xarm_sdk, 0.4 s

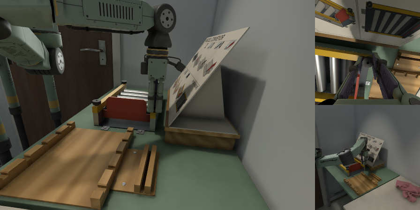R 676 -90 88, 1 0 -100, 20 -98 0, 25. Base. Camera 733 -555 268, -9 93 -36, 99 13 7
arm.set_servo_cartesian([675.8, -90.0, 87.9, -179.9, -0.4, 11.5])
arm.set_gripper_position(178)
base.move(0.0, 0.0, 0.0)

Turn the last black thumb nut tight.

arm.set_servo_cartesian([674.0, -89.7, 88.9, -179.9, 0.3, -40.1])
arm.set_gripper_position(137)
base.move(-0.2, -0.1, 0.0)
